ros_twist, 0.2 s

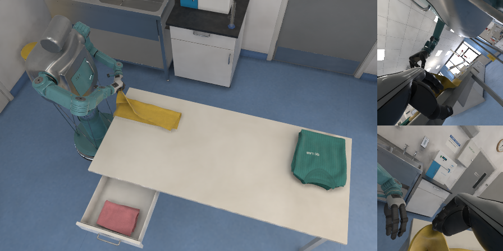R 354 62 955, -2 35 -94, 44 84 30, 0, tips 14 38 125, 21 45 124, 5 47 125. L 279 115 814, 37 -70 -61, -29 54 -79, 44, tips 15 -17 125, 21 -77 126, 4 -77 125. Base. Camera 1253 -1086 2678, -18 49 -85, 96 29 -3

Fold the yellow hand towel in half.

right_twist: {linear: {x: 0.017, y: 0.073, z: 0.008}, angular: {x: 0.17, y: -0.20, z: -0.03}}
right_gripper: {position: 0.000}
right_thumb: {thumb_x: 0.000, thumb_y: 0.000, thumb_z: 0.000}
right_index: {index_x: 0.000, index_y: 0.000, index_z: 0.000}
right_middle: {middle_x: 0.000, middle_y: 0.000, middle_z: 0.000}
left_twist: {linear: {x: 0.000, y: 0.000, z: 0.000}, angular: {x: 0.00, y: 0.00, z: 0.00}}
left_gripper: {position: 0.045}
left_thumb: {thumb_x: 0.000, thumb_y: 0.000, thumb_z: 0.000}
left_index: {index_x: 0.000, index_y: 0.000, index_z: 0.000}
left_middle: {middle_x: 0.000, middle_y: 0.000, middle_z: 0.000}
cmd_vel: {linear: {x: 0.000, y: 0.000}, angular: {z: 0.00}}
